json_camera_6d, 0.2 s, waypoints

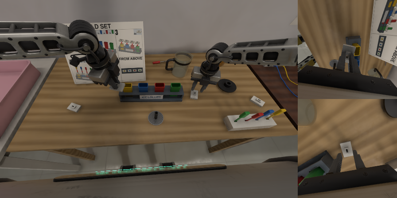R 252 -53 596, 1 55 84, 96 23 -16, 34. L -137 -62 474, 12 44 89, 28 -88 39, 13. Base. Head -4 57. Camera 528, 0 -55 -84
{"right": {"position": [0.252, -0.053, 0.596], "rotation": [0.278, -0.806, 0.523, 0.961, 0.230, -0.157], "gripper": 0.034}, "left": {"position": [-0.137, -0.062, 0.474], "rotation": [-0.953, -0.203, 0.227, 0.280, -0.876, 0.393], "gripper": 0.013}, "base": [0.000, 0.000, 0.000], "head": [-0.064, 0.994]}

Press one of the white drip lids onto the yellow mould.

{"right": {"position": [0.252, -0.052, 0.596], "rotation": [0.278, -0.806, 0.523, 0.960, 0.230, -0.157], "gripper": 0.034}, "left": {"position": [-0.126, -0.086, 0.479], "rotation": [-0.985, -0.073, 0.158, 0.130, -0.911, 0.391], "gripper": 0.000}, "base": [0.000, 0.000, 0.000], "head": [-0.064, 0.994]}
